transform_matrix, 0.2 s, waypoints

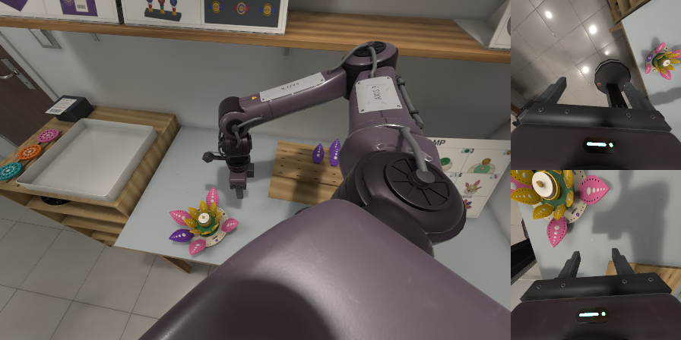R 390 -266 142, 0 1 -100, 69 -72 -1, 59. L 428 279 421, 0 0 -100, 0 -100 0, 110. Base. Head -45 54. Camera 107 -52 716, 42 -42 -81, -71 -71 0
right matrix: 0.720 0.694 -0.001 0.390 0.694 -0.719 0.013 -0.266 0.008 -0.010 -1.000 0.142; gripper: 0.059
left matrix: 1.000 0.000 -0.002 0.428 0.000 -1.000 -0.001 0.279 -0.002 0.001 -1.000 0.421; gripper: 0.110
base: 0.000 0.000 0.000
head: -0.786 0.934

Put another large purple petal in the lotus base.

right matrix: 0.906 0.422 0.002 0.378 0.422 -0.906 0.013 -0.327 0.007 -0.011 -1.000 0.140
left matrix: 1.000 0.000 -0.001 0.428 0.000 -1.000 0.000 0.279 -0.001 0.000 -1.000 0.422
head: -0.773 0.934
